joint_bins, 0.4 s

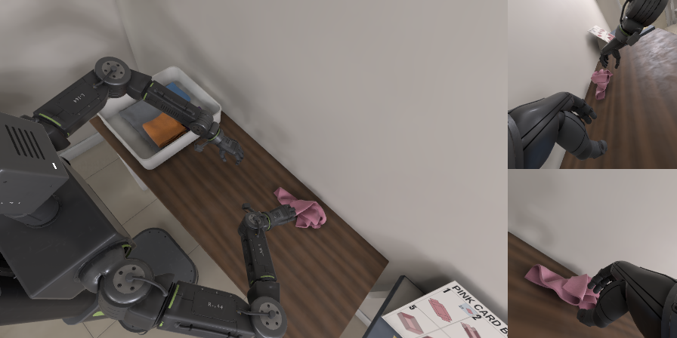R joints 65 61 -99 109 -2 -63 105, 561 -313 889, 40 -13 -91, 86 -29 42, 35, tips 13 15 104, 17 63 106, 3 63 105, -10 64 102, -23 65 92. L joints 90 24 -115 87 96 -20 2, 552 -28 927, -1 -17 -98, -53 84 -14, 37, tips 12 -15 104, 18 -64 105, 4 -64 105, -11 -65 102, -23 -66 92. Torso joints 759. Base. Camera 188 -357 1828, 40 24 -89, 70 -70 13

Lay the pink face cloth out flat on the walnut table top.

118 90 123 90 105 89 158 104 128 128 128 128 127 128 128 127 128 128 127 128 128 127 128 128 128 128 128 128 128 128 115 128 128 128 128 128 128 128 128 128 128 128 128 128 128 128 128 128 128 128
